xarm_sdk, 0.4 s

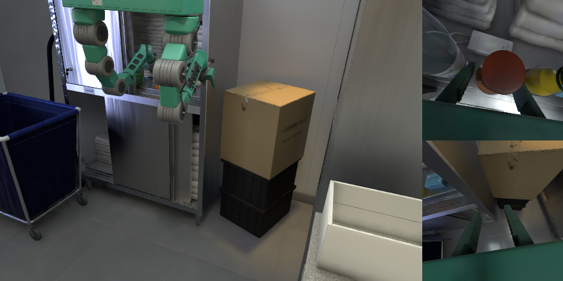R 398 -204 274, 69 0 -72, 0 -100 0, 46. L 644 275 212, 64 1 -77, 2 -100 0, 71. Base. Camera -1174 -863 729, 84 34 -43, 39 -92 4
right.set_servo_cartesian([398.0, -204.2, 273.8, -180.0, -43.9, 0.0])
right.set_gripper_position(378)
left.set_servo_cartesian([644.1, 275.0, 211.8, 180.0, -39.8, 1.1])
left.set_gripper_position(578)
base.move(0.0, 0.0, 0.0)

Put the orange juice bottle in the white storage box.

left.set_servo_cartesian([643.9, 274.9, 212.0, 180.0, -39.8, 1.1])
left.set_gripper_position(405)
